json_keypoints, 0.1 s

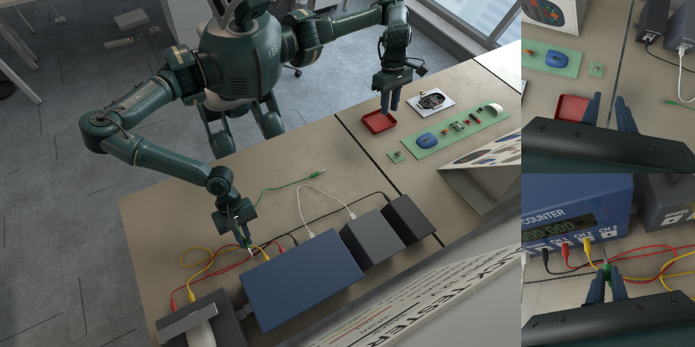R 563 -249 61, 56 2 -83, 2 -100 -1, 13. L 414 330 182, 43 0 -90, 0 -100 0, 27. Base. Camera 767 -296 813, -44 21 -87, 44 90 0
{"right": {"points": [494.9, -251.4, 160.3, 562.3, -233.2, 61.4, 562.9, -265.8, 61.1]}, "left": {"points": [362.8, 329.8, 290.9, 414.1, 306.6, 182.4, 414.2, 353.2, 182.5]}, "base": [0.0, 0.0, 0.000]}

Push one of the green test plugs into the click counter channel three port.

{"right": {"points": [511.4, -259.4, 144.2, 579.9, -249.9, 45.7, 579.8, -269.9, 45.7]}, "left": {"points": [362.9, 330.4, 291.2, 414.2, 307.2, 182.7, 414.3, 353.8, 182.8]}}
